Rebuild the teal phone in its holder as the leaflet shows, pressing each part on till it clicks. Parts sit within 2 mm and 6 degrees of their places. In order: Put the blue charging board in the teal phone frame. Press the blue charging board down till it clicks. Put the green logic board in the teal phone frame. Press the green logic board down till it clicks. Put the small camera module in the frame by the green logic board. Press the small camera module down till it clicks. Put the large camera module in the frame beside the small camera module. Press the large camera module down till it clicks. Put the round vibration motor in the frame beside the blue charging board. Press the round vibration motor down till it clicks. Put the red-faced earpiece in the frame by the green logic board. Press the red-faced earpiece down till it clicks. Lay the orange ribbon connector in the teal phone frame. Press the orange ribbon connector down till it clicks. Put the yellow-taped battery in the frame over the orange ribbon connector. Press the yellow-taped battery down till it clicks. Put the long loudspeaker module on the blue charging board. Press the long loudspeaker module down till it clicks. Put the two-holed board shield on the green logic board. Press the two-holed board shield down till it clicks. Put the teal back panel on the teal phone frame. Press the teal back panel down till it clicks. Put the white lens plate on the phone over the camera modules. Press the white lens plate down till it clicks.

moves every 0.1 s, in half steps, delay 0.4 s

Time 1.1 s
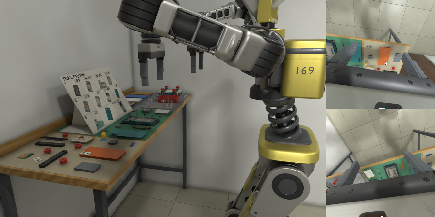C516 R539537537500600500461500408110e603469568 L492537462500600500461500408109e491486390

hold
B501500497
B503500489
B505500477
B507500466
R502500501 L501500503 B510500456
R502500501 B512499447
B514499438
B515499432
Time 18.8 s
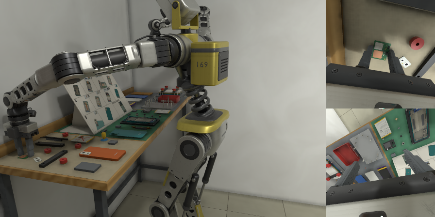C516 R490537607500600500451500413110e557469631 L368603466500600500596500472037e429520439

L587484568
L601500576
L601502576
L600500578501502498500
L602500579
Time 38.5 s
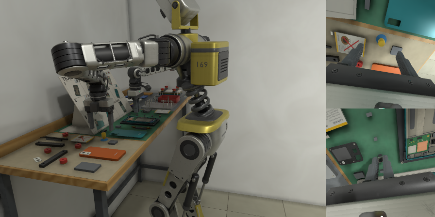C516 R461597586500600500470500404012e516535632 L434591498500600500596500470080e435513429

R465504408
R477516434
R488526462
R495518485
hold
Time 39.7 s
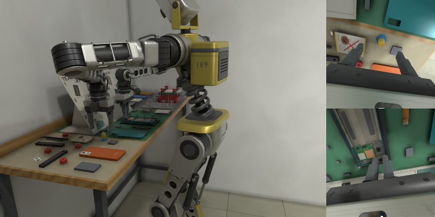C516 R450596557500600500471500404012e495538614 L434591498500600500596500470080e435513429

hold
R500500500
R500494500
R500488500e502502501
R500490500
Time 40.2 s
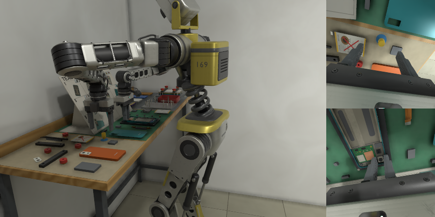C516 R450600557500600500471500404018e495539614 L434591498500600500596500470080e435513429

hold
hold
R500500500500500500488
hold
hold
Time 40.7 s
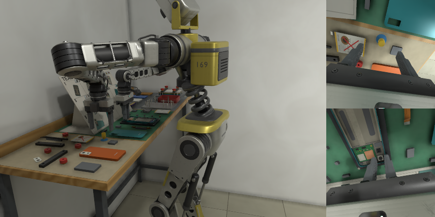C516 R450598557500600500471500404018e496540614 L434591498500600500596500470080e435513429

hold
R500504500
R500512500
R500518500
R500518500
R500516500
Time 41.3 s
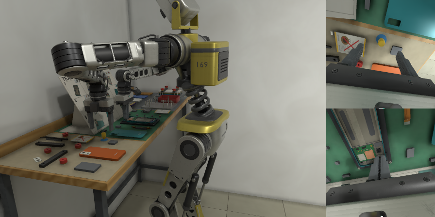C516 R450598557500600500471500404002e496540614 L434591498500600500596500470080e435513429

R500518500
hold
hold
R500500500
R503482502498500499519
R521466511
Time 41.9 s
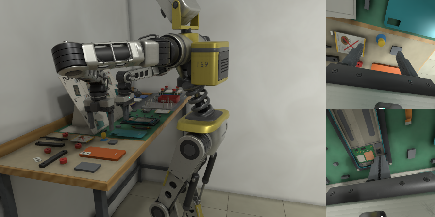C516 R450600557500600500471500404002e496540613 L434591498500600500596500470080e435513429

R546460521
R572474532
R591492542
R601500546
R602502544
R602502544
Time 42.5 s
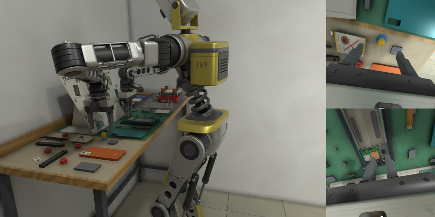C516 R457593560500600500471500404021e501537621 L434591498500600500596500470080e435513429

R595502544
R572512532
R544520520
R521514508
hold
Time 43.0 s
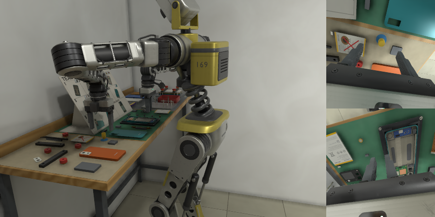C516 R485593573499600500471499404021e525536636 L434591498500600500596500470080e435513429

hold
hold
R499512502
R501526503
R502528501
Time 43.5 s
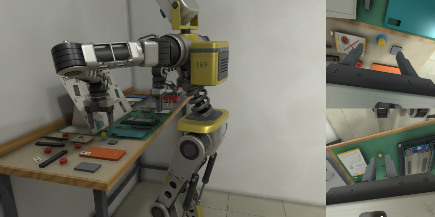C516 R493595576500600500471500404021e531536638 L434591498500600500596500470080e435513429

R500520500
R500512500
R500508500
hold
hold
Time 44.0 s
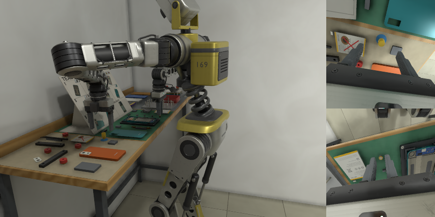C516 R493600577500600500471500404021e532538638 L434591498500600500596500470080e435513429

R500500500500500500487
hold
hold
hold
hold
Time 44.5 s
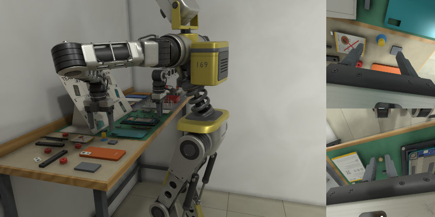C516 R493601577500600500471500404019e532539637 L434591498500600500596500470080e435513429

hold
R500488500
R499474497
R493460481
R485456463
R475474438
R469496420
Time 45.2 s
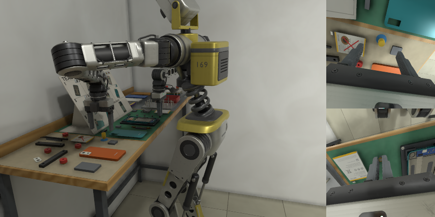C516 R493599576500600500471500404009e531538638 L434591498500600500596500470080e435513429

R476514436
R487524464
R495520485
hold
hold
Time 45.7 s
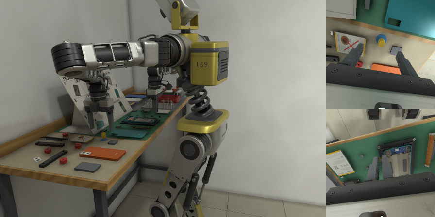C516 R487594561500600500471500404009e513542628 L433591498500600500596500470080e435513429

hold
R501508503
R501516503
R500516500
R500510500500500500506
hold
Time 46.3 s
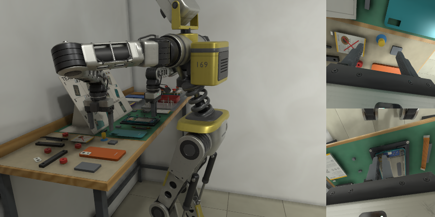C516 R486597559500600500471500404009e512543627 L434591498500600500596500470080e435513429

hold
R496498495
R493494493500500500491
R493494496
hold
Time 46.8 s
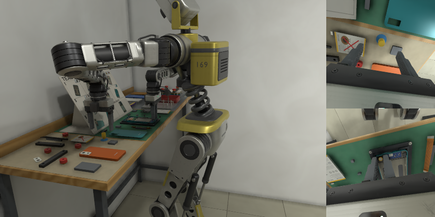C516 R487600559500600500471500404015e513544627 L434591498500600500596500470080e435513429

hold
R500502500
R500508500
R500514500
R500516500
R500516500
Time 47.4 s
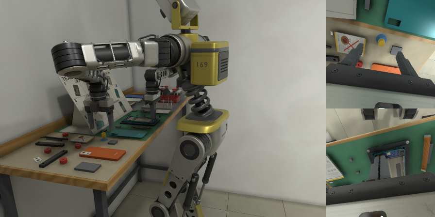C516 R485599558500600500471500404002e512544626 L434591498500600500596500470080e435513429

R500518500
hold
hold
R500500500
R500482504500502500524
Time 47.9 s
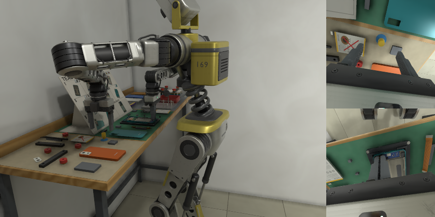C516 R485600558500600500471500404002e512545626 L434591498500600500596500470080e435513429

R495460523500506500500
R492450547500514500500
R487462579499528502500
R483478604500540500500
R481486615500546500500
R480486617500550500500
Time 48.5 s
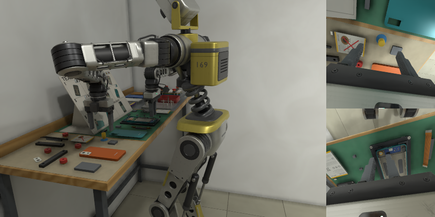C516 R485593563500600500466500406026e514540629 L434591498500600500596500470080e435513429

R480486617500552500500
R481488615500550500500
R481490615502550501500
R480492617503550499500
R480494617501550498500
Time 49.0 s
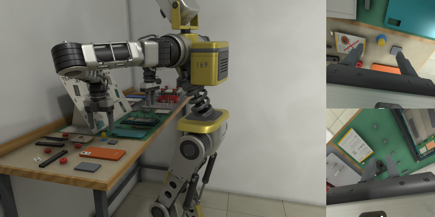C516 R480589591500600499432500426026e531533639 L434591498500600500596500470080e435513429

R481496618500550500500
R481498618502552501500
R481498615502552501500
R479500614502550501500
R479502614500548500500
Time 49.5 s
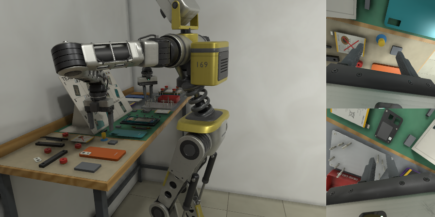C516 R475586626500600500404500471026e545527643 L434591498500600500596500470080e435513429

R480508612500548500500
R481518603502544501500
R488534565503532499500
R494544525503520499500
R497532505
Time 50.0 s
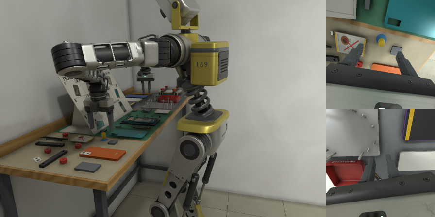C516 R470587658500600499402500519026e540527643 L434591498500600500596500470080e435513429

R500512500
hold
hold
R502520501
R503540499
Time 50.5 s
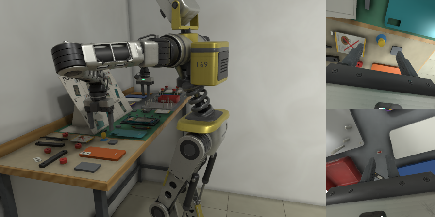C516 R468594667500600500407500536026e535529641 L434591498500600500596500470080e435513429

R503542499
R501532498
R498520499
R498512499
hold
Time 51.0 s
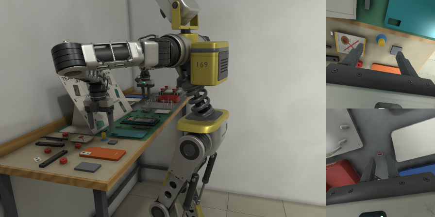C516 R469601667500600500406500535026e534532640 L434591498500600500596500470080e435513429

hold
R500500500500500500484
hold
hold
hold
hold
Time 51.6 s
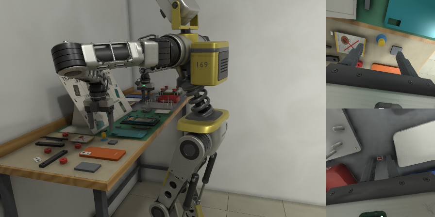C516 R469604667500600500406500535026e534533640 L434591498500600500596500470080e435513429

hold
R500488500
R500470500500502500500
R501438498499508502500
R499418490499516502500
R491432450500528500500
R483460405500542500500
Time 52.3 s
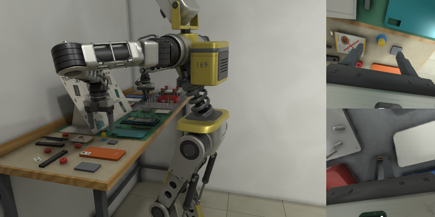C516 R469602667500600500406500535013e534532640 L434591498500600500596500470080e435513429

R482482381500550500500
R482496374498552499500
R479504370498554499500
R479504370498554499500
R479506370497554501500
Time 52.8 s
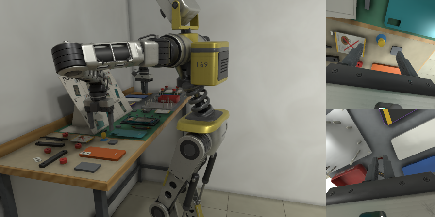C516 R466586653499600501419499559013e538528642 L434591498500600500596500470080e435513429

R481508371497554501500e452522480
R481512371498554499500e443522474
R480512373500554500500
R480514373500554500500
R479514374500554500500
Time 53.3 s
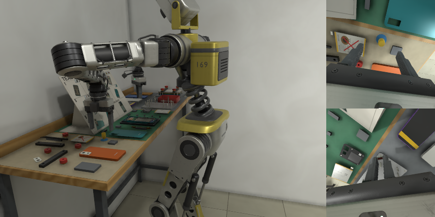C516 R460587617500600500457500590013e528533638 L434591498500600500596500470080e435513429

R479516374497552501500
R482518381497548501500
R487526410500536500500
R491532445500522500500
R497524475
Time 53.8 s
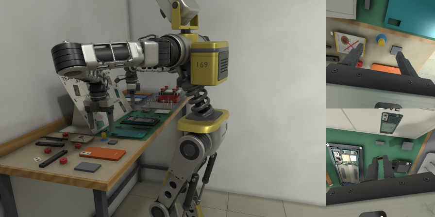C516 R455591582500600501506499600013e509542625 L434591498500600500596500470080e435513429

R500508493499504502500
hold
R499500502500500500500
hold
hold
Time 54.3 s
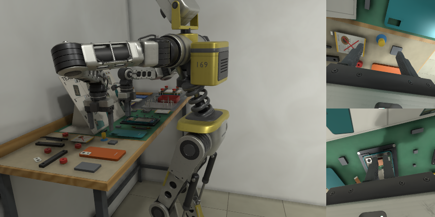C516 R452597565500600500529500596013e503547616 L434591498500600500596500470080e435513429

R502510501
R502518501
R501518503
R500510500500500500506
R500504500
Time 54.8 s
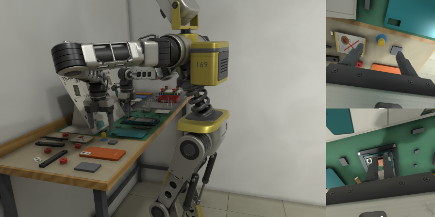C516 R452597565500600500529500596013e503548616 L434591498500600500596500470080e435513429

hold
hold
hold
R502496501
R506490501500500500487
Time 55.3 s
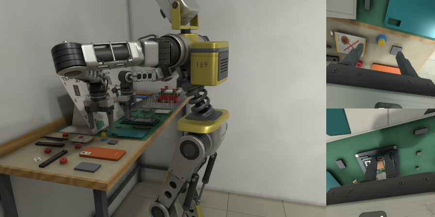C516 R452600565500600500529500596019e503549616 L434591498500600500596500470080e435513429

hold
hold
hold
hold
R500508500
R500516500
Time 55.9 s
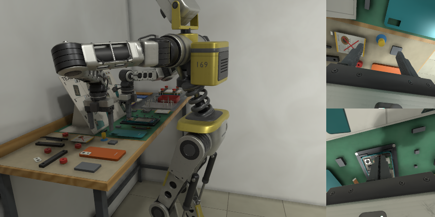C516 R453599565500600500529500596002e504548617 L434591498500600500596500470080e435513429

R500518500
R500518500
hold
R501518498
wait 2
R500502500 L520502521500500500530
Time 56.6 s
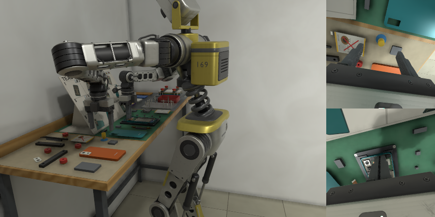C516 R453600565499600500529500596002e504549616 L434590498500600500596500470080e435513429

R503482502499500497540 L544502543
R520460521498500499540 L565502561500498500500
R541448544500500500540 L579504574e451510602
R563460569500498500540 L586506581500498500500e452510623
R579476589 L586504581500498500500e465520633
R587484596500496500500 L587504580500498500500e478528635
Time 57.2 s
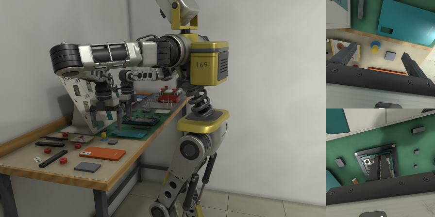C516 R454598566500600500529500596020e504548617 L440591504500600500596500471109e432513434

R589486595 L582506576500498500500
R589486595501496498500 L562512559
R587484596 L542516538501498498500
R587486596499496497500 L521510520
R584486592
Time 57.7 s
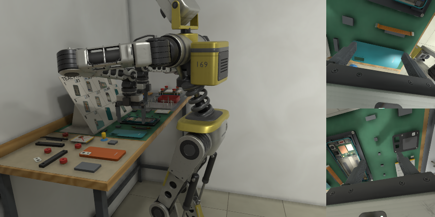C516 R476589590499600500527500596075e531540637 L466593528500600499596500473109e421520474

R570488576500498500500 L500500500
R551492555
R526496530
hold
hold
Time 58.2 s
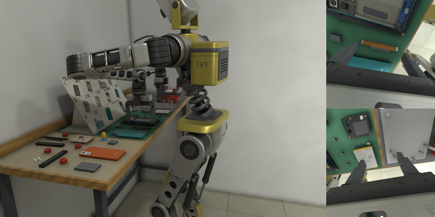C516 R499585614500600499524501597075e565524642 L472595533500600500596500474109e422523483

hold
L499516502
L498532503
L499536502
L500530500
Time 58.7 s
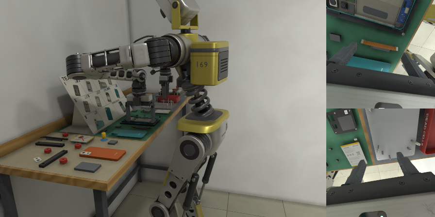C516 R502584618500600500524500597075e570521641 L472595533500600500596500473109e422523483

L500522500
L500514500
L500508500
L500502500
hold
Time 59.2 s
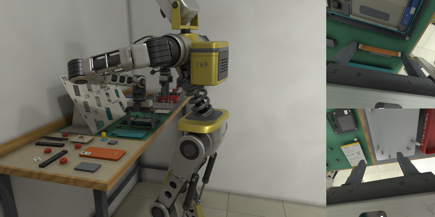C516 R502584618500600500524500597075e570522641 L471603533500600500596500473109e423528483

L500500500500500500492
hold
hold
hold
hold
hold
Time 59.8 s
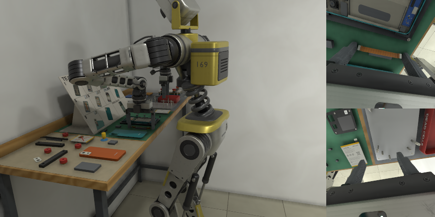C516 R502584618500600500524500597075e570522641 L471603533500600500596500474103e423529483

L501498503
L501496506
L503498511
L504500512
L502502508
L500504504500500500506
hold
L502498501
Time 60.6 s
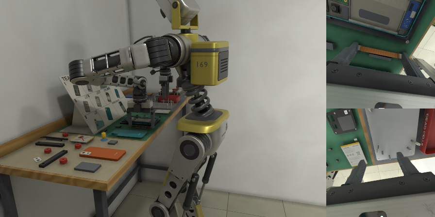C516 R502584618500600500524500597075e570522641 L472603535500600500596500473103e424529485

L500478500
L500460500500502500460
L500466500500510500460e495472504
L498478499500522500460
L494482501500542500460
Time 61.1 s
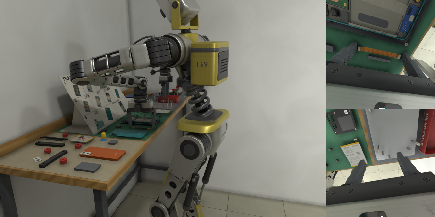C516 R502584618500600500524500597075e570522641 L472603536500600500596500473109e424529486

L489482503500560500463
L483484501500570500500
L477488502500574500500
L474494505500576500500
L474498505500576500500e499474497
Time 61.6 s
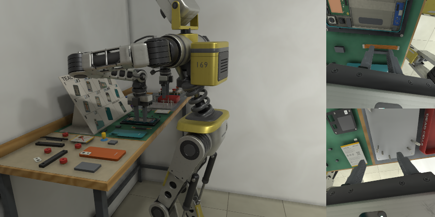C516 R502584618500600500524500597075e570522641 L471594536500600500584500445023e422521486

L476502504500576500500
L481502505500576500500
R500500500 L483502504500574500500
L487504502500568500500
L491506499500550500500
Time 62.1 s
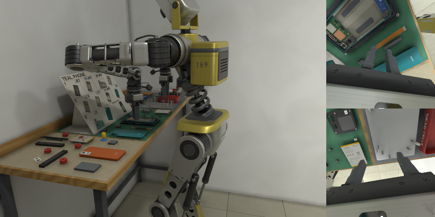C516 R502584618500600500524500597075e570521641 L464593537500600500528500404023e422514484

L496506500500530500500
L497504501500514500500
hold
hold
L500500500500500500500
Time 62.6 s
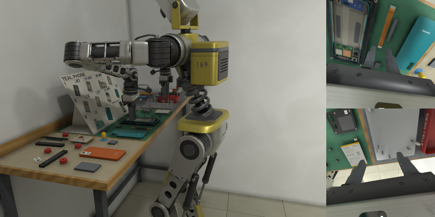C516 R502584618500600500524500597075e570521641 L461594538500600500475500403023e421512484

hold
L500502500500500500494
L500520500
L499538502
L499538502
L500530500
L501520498
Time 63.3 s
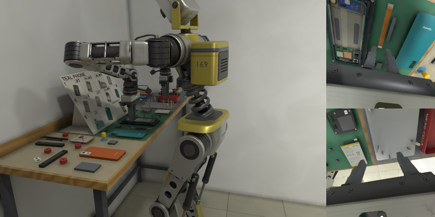C516 R502584618500600500524500597075e570521641 L461595538500600500473500404017e421513484

L500512500
hold
hold
L498500499500500500492
hold
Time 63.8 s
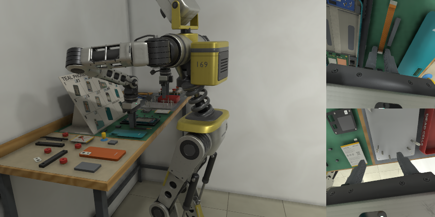C516 R502584618500600500524500597075e570521641 L461603538500600500473500404017e422518485

hold
hold
hold
L500500500500500500497
L500500500500500500507
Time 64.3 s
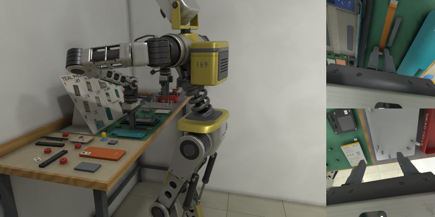C516 R502584618500600500524500597075e570521641 L461604538500600500473500404011e422518485

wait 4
L500488500
L500472504
L501452522e501466514
L503444544500502500500
L505462580500504500500
L503490605
L505516590500502500500
